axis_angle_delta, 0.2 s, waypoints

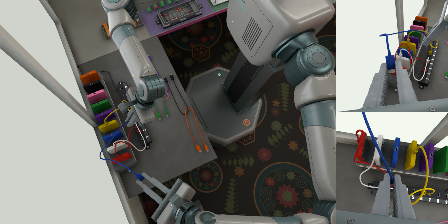R 634 95 255, 41 0 -91, 0 -100 0, 7. L 664 325 378, 40 -72 -57, -88 -48 0, 16. Base. Camera 609 388 1226, -12 -27 -96, -91 42 0

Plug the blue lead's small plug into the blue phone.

right position: 2.7 -0.3 0.3; rotation: -0.41 -0.25 -0.88 0.6; gripper: 0.0
left position: 1.1 0.4 -0.5; rotation: 0.10 -0.71 0.70 0.3; gripper: 0.0
base: 0.0 0.0 0.0
